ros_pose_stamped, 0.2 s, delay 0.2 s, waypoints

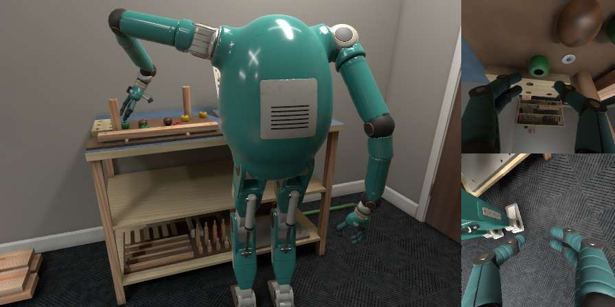R -99 -324 413, 30 13 -94, -24 -95 -21, 39, tips 0 -29 145, 12 28 147, -12 28 147. L 344 597 872, -15 53 -84, -96 -27 0, 52, tips 0 35 146, 12 -34 147, -12 -34 147. Base. Camera -1124 303 1237, 92 -12 -37, -14 -99 -1
right_pose: {position: {x: -0.0988, y: -0.3241, z: 0.4133}, orientation: {x: -0.976, y: 0.138, z: -0.143, w: 0.087}}
right_gripper: {position: 0.0395}
right_thumb: {thumb_x: 0.0000, thumb_y: -0.0288, thumb_z: 0.1455}
right_index: {index_x: 0.0115, index_y: 0.0277, index_z: 0.1467}
right_middle: {middle_x: -0.0115, middle_y: 0.0277, middle_z: 0.1467}
left_pose: {position: {x: 0.3438, y: 0.5970, z: 0.8725}, orientation: {x: -0.764, y: 0.578, z: 0.228, w: 0.173}}
left_gripper: {position: 0.0517}
left_thumb: {thumb_x: 0.0000, thumb_y: 0.0349, thumb_z: 0.1460}
left_index: {index_x: 0.0115, index_y: -0.0337, index_z: 0.1470}
left_middle: {middle_x: -0.0115, middle_y: -0.0341, middle_z: 0.1469}
base: {forward: 0.0000, left: 0.0000, turn_left: 0.000}

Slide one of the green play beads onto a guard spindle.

right_pose: {position: {x: -0.0988, y: -0.3243, z: 0.4133}, orientation: {x: -0.976, y: 0.138, z: -0.142, w: 0.087}}
right_gripper: {position: 0.0397}
right_thumb: {thumb_x: 0.0000, thumb_y: -0.0285, thumb_z: 0.1452}
right_index: {index_x: 0.0115, index_y: 0.0280, index_z: 0.1462}
right_middle: {middle_x: -0.0115, middle_y: 0.0280, middle_z: 0.1462}
left_pose: {position: {x: 0.3435, y: 0.5963, z: 0.8387}, orientation: {x: -0.767, y: 0.576, z: 0.228, w: 0.168}}
left_thumb: {thumb_x: 0.0000, thumb_y: 0.0351, thumb_z: 0.1461}
left_index: {index_x: 0.0115, index_y: -0.0340, index_z: 0.1471}
left_middle: {middle_x: -0.0115, middle_y: -0.0344, middle_z: 0.1469}
base: {forward: 0.0000, left: 0.0003, turn_left: 0.000}
